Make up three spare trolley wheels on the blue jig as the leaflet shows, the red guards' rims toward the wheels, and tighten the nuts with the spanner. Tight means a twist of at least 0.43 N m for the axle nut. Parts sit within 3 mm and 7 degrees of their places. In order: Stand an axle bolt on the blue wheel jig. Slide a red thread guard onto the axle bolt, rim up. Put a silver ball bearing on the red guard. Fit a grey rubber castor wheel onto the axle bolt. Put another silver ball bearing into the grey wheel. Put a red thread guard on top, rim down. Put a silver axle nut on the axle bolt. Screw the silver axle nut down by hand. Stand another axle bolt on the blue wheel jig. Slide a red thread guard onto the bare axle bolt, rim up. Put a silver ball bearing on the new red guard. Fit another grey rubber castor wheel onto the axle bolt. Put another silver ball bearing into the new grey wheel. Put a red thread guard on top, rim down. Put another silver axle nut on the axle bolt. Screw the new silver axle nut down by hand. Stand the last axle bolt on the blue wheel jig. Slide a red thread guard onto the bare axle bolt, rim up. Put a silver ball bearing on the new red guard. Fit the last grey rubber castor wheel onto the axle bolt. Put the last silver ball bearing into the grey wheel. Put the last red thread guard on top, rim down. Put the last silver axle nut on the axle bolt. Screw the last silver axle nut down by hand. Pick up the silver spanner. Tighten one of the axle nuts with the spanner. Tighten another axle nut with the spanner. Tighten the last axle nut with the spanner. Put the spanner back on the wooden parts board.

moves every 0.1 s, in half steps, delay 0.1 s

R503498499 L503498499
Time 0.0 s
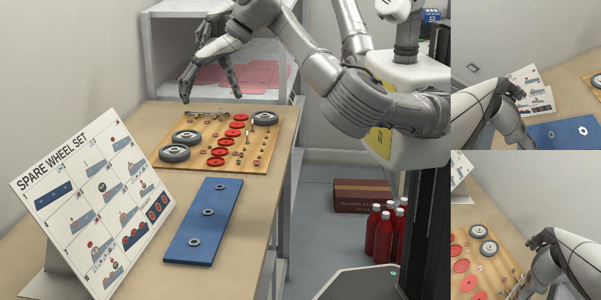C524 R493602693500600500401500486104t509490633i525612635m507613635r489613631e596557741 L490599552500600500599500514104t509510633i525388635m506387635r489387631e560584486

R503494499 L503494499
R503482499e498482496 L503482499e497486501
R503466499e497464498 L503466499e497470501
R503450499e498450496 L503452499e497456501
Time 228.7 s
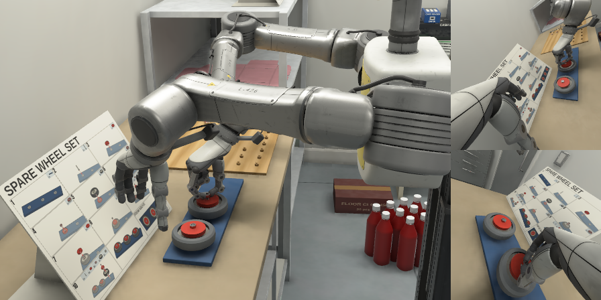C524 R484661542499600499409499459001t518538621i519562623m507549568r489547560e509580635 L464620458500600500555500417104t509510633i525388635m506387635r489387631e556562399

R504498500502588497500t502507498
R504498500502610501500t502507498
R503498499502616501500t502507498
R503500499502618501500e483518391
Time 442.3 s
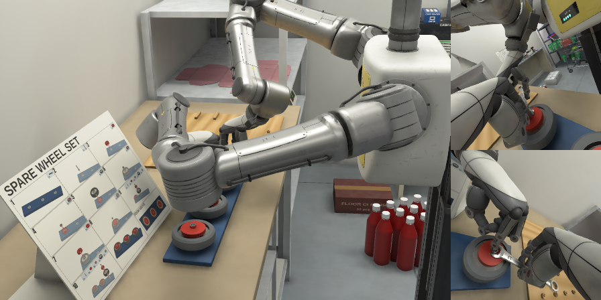C524 R502659592496600505421494562009t516536634i526561635m506561635r489547560e516560642 L490658575529594519438533429000t523452587i518446635m507453580r489456571e483609467

R507480519t496514496 L503488502497494501500i498491502
R502462520t495514496 L504468500497488501500
R495456539t495514496 L504438486493478503500i499498500
R491462565502502501500t495514495m500495497 L500416469491468504500i501504499
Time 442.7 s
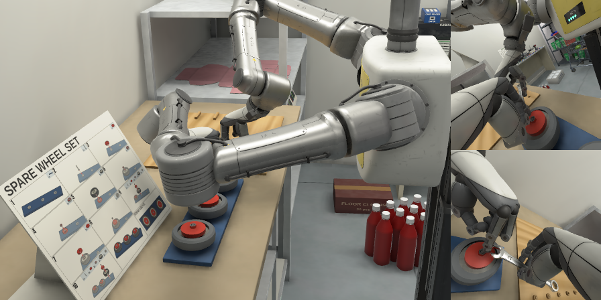C524 R502653597497600505421494562009t516536634i526561635m506561635r489547560e522554648 L490652574527595519444531423000t523452587i518443636m507453580r489456571e483603464

R486476583501512503500t495514495 L494418445491462504500i501505499
R482488590499524502500t495514495e555492567 L488432424491462504500e535416409
R479496591499530502500t495513496 L482448407491462504500e548424400
R479496591501530503500t495513496 L480458399489462503500e556430405
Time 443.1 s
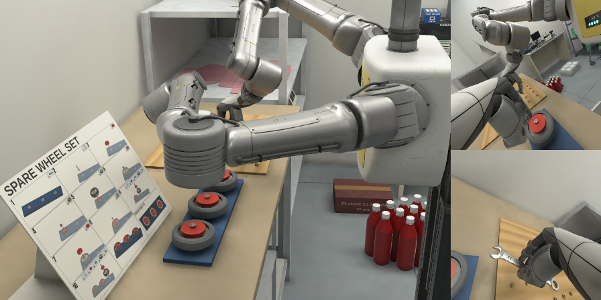C524 R498650615496600505431494572009t516536634i526561635m507561635r489547560e534552662 L487638560518597518466523409000t523452587i519448635m507453580r489456571e490585445

R482498590501530503500t495513496 L483468395489462503500
R483498593501530503500t495513496 L484470396489462503500
R483498593501532503500t495514496 L483472398489462503500
R481498592501532503500t495514496 L481474397489462503500
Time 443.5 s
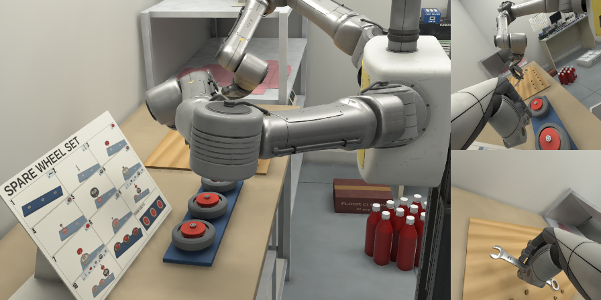C524 R494650634496600505448493585009t516536634i526561635m507561634r489547560e544553673 L483632538512598515493516402000t523452587i519448635m507453580r489456571e504574426

R481500592499530502500t495514496 L481474397488462504500e580458435
R481500592499530502500t495514495 L481472397488462504500e581462442
R483498593501530503500t495514495 L483472398488462504500e582468447
R481498592501530503500t495514495m500495498 L481472397489462503500
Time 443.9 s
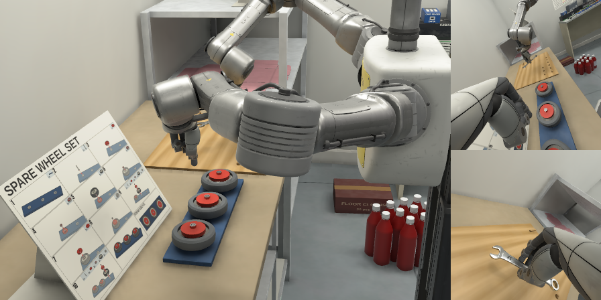C524 R490650653496600505467494594009t516536634i526561635m507562634r489547560e552555679 L478627517505599510520509402000t523452587i519448635m507453580r489456571e522566412

R481498592501530503500t495513496 L481472397487460502500
R481498592501530503500t495513496 L480474399486460503500
R481498592501530503500t495513496e506508506 L482476407488466504500
R481500592501530503500t495514496 L486478421491470504500
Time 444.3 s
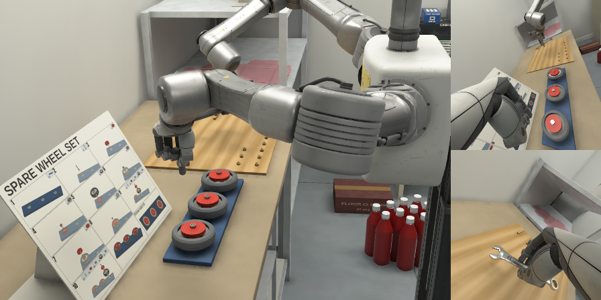C524 R486650672497600506488494599009t516536634i526561635m507562635r489547560e556558682 L473621496501600504545503411000t523452587i519448635m507453580r489456571e539563404

R479500591501530503500t495514496 L491484443492478502500
R482502590501530503500t495514496 L495490466494488501500
R481504592501530503500t495514495 L496494483497494501500
R481508592501528503500t495514495
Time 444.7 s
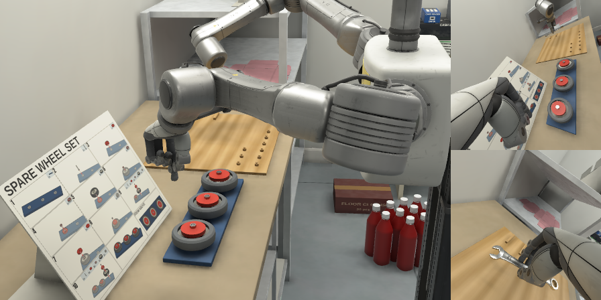C524 R482651691497600506510495599009t516536634i526561635m507562635r489547560e555561683 L471619488500600500555500416000t523452587i519448635m507453580r489456571e545562402

R482512590501522503500t496514495 L502498497
R483516588501516503500t495513496
R483524584t496513496
R484534579t496513496
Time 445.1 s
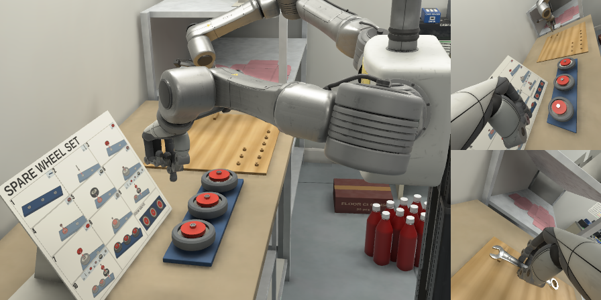C524 R478654709497600506522495597009t516536634i526561635m507562635r489547560e553567683 L471619487500600500555500417000t523452587i519448635m507453580r489456571e545562402

R488542561t496514496
R492546540t496514496 L500500500
R496536518t496514495
R500524504t496514495
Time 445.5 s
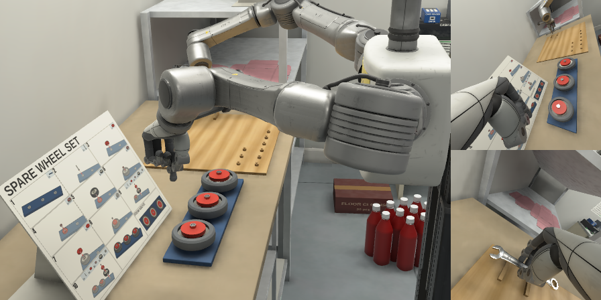C524 R476663719497600506522495597009t516536634i526561635m507562635r489547560e550574683 L471619487500600500555500416000t523452587i519448635m507453580r489456571e545562402

R501510498t496514495
R504504498502500501500t496514496
Rt496514496
Rt496514496
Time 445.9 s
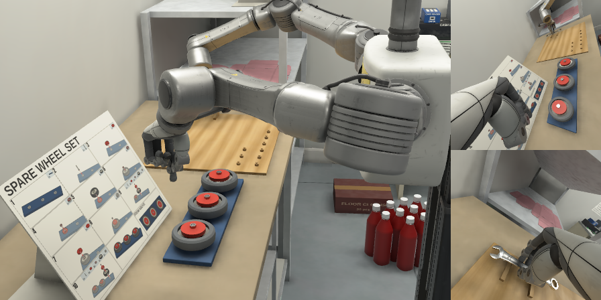C524 R476665719496600507522494597009t516536634i526561635m507562635r489547560e549575683 L471619487500600500555500416000t523452587i519448635m507453580r489456571e545562402

R501498498t496514495
Rt496514495 L503498499
Rt496514495
Rt496514495
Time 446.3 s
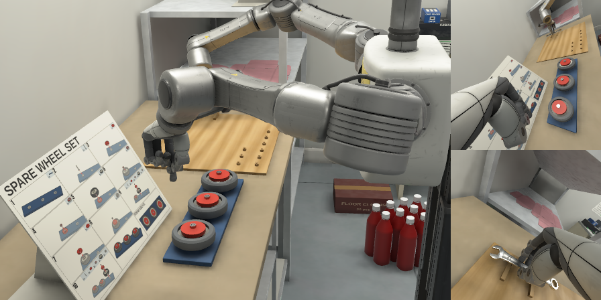C524 R476665719496600507522494597009t516536634i526561635m507562635r489547560e549575683 L471619487500600500555500416000t523452587i519448635m507453580r489456571e545562402

Rt496514496
Rt496514496
Rt496514496
R502496497t496514495
Rt496514495
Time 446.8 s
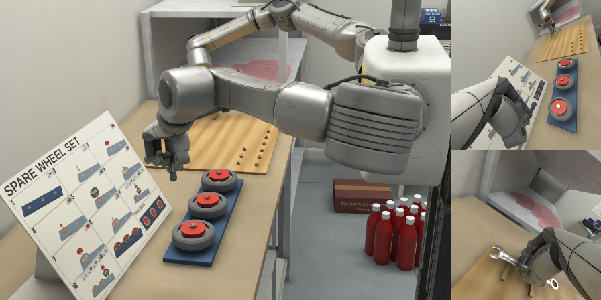C524 R476665719496600507522494597009t516536634i526561635m507562635r489547560e549575683 L471619487500600500555500416000t523452587i519448635m507453580r489456571e545562402

Rt496514495
Rt496514495
Rt496514495
R503502499t496514495
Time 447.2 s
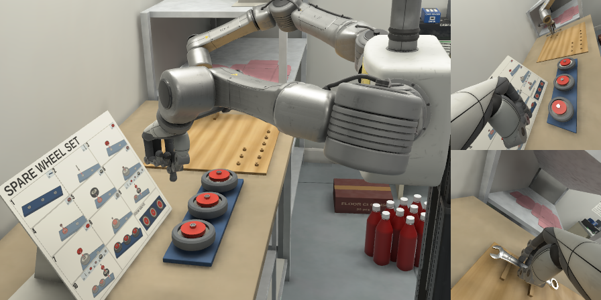C524 R476665719496600507522494597009t516536634i526561635m507562635r489547560e549575683 L471619487500600500555500416000t523452587i519448635m507453580r489456571e545562402

R506510499499504502500t496514496
R506518499501506503500t496514496
R504518498t496514496
R503516499502502501500t496514495
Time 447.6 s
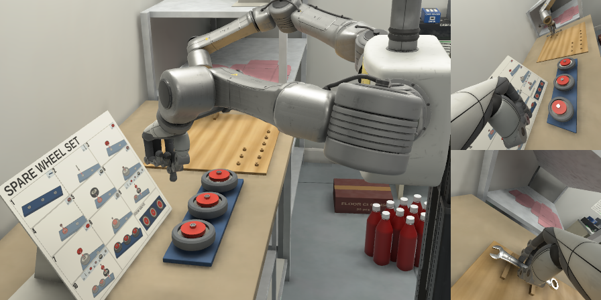C524 R477668719495600507525494597009t516536634i526561635m507562635r489547560e548577683 L471619487500600500555500416000t523452587i519448635m507453580r489456571e545562402

R503512499500502500500t496514495
R503508499t496514495
Rt496514495
Rt496514495
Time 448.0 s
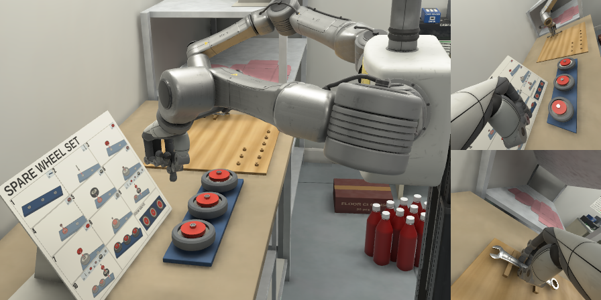C524 R477670719495600507526494596009t516536634i526561635m507562635r489547560e548578683 L471619487500600500555500416000t523452587i519448635m507453580r489456571e545562402

Rt496514496
Rt496514496
Rt498508498i499496499m500497499
R503498499500502500500t500501500i500499500m500499500
Rt500499500i500501500m500501500
R501496498
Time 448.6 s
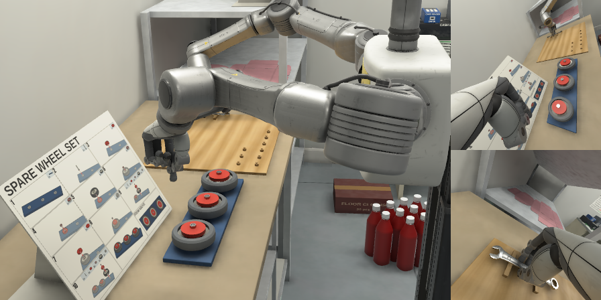C524 R477670719496600507526494596011t516535634i526562636m507563635r489547560e548578683 L471619487500600500555500416000t523452587i519448635m507453580r489456571e545562402

R501488498t500500499i500501499m500501499
R503476499t500499500i500501500m500501500
R504454500t499496500i500504500m500504500e506474499
R507426500t499492500i500510500m500509500r500498505
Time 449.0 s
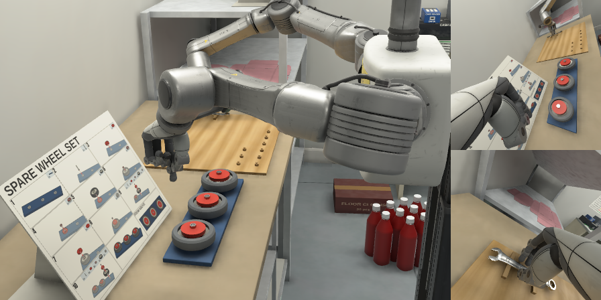C524 R477666719496600507526494596015t516533634i526564635m507565635r489547560e549575683 L471619487500600500555500416000t523452587i519448635m507453580r489456571e545562402

R517406496t498490500i500513500m500512500r500497507
R535400493t499491500i500511500m499510500r500497507
R553406490t499495500i499506500r500499506
R569418487t500499500
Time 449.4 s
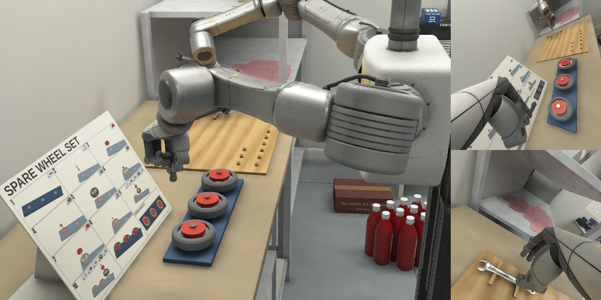C524 R483647718495600507526494596039t514523634i526578635m507578635r489543569e559564686 L471619487500600500555500416000t523452587i519448635m507453580r489456571e545562402

R575432485
R569444487r500500501
R554456489
R536472492
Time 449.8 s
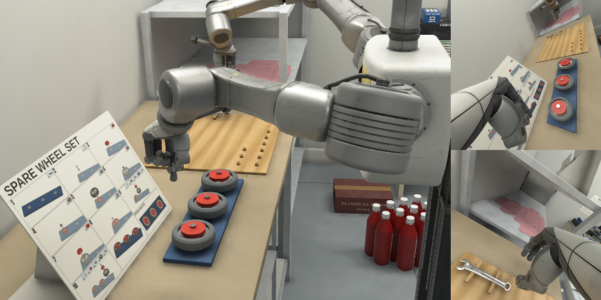C524 R496635715495600507526494596039t514523634i525578635m506578635r489544571e574558689 L472619487500600500555500416000t523452587i519448635m507453580r489456571e545562402

R521484497
R511492497
hold
hold
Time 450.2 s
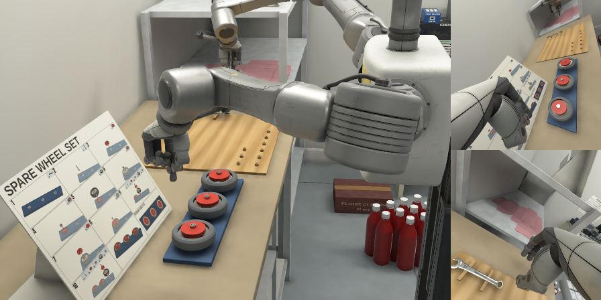C524 R499633714495600507526494596039t514523634i525578635m506578635r489544571e577557690 L471619487500600500555500416000t523452587i519448635m507453580r489456571e545562402

hold
hold
hold
hold
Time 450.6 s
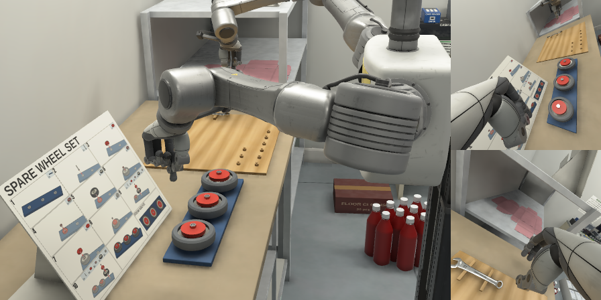C524 R499633714496600507526494596039t514523634i525578635m506578635r489544571e577557690 L471619487500600500555500416000t523452587i519448635m507453580r489456571e545562402

hold
hold
hold
hold
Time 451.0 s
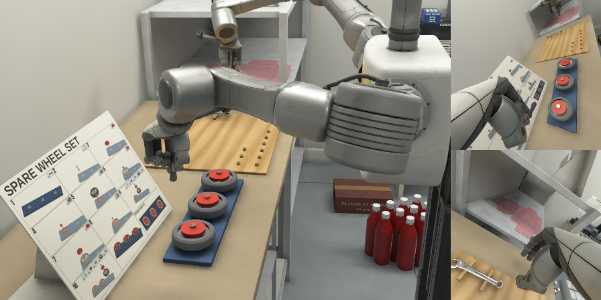C524 R499633714496600507526494596039t514523634i525578635m506578635r489544571e577557690 L471619487500600500555500416000t523452587i519448635m507453580r489456571e545562402

done
